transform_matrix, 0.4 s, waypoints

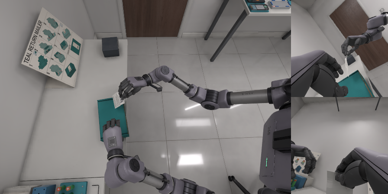R 697 -6 993, 36 82 -44, 46 25 85, 0, tips 15 48 122, 21 56 125, 5 58 125, -11 55 120, -31 59 109. L 660 137 970, 31 -47 -82, -50 65 -57, 30, tips 15 -25 125, 22 -69 125, 5 -69 125, -13 -70 121, -33 -70 109. Base. Camera 500 231 1667, 13 -38 -91, -92 -39 3
right matrix: -0.811 0.464 0.357 0.697 0.508 0.255 0.822 -0.006 0.291 0.848 -0.443 0.993; gripper: 0.000; thumb: 0.015 0.048 0.122; index: 0.021 0.056 0.125; middle: 0.005 0.058 0.125; ring: -0.011 0.055 0.120; little: -0.031 0.059 0.109
left matrix: -0.808 -0.499 0.314 0.660 -0.589 0.654 -0.475 0.137 0.031 -0.569 -0.822 0.970; gripper: 0.030; thumb: 0.015 -0.025 0.125; index: 0.022 -0.069 0.125; middle: 0.005 -0.069 0.125; ring: -0.013 -0.070 0.121; little: -0.033 -0.070 0.109
base: 0.000 0.000 0.000

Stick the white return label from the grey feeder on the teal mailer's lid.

right matrix: -0.804 0.468 0.368 0.720 0.520 0.250 0.817 0.067 0.290 0.848 -0.444 0.983; thumb: 0.021 0.079 0.105; index: 0.018 0.025 0.107; middle: 0.005 0.045 0.118; ring: -0.012 0.050 0.118; little: -0.032 0.059 0.109
left matrix: -0.677 -0.605 0.420 0.718 -0.736 0.551 -0.393 0.155 0.007 -0.575 -0.818 0.968; thumb: 0.015 -0.025 0.124; index: 0.022 -0.070 0.126; middle: 0.005 -0.069 0.126
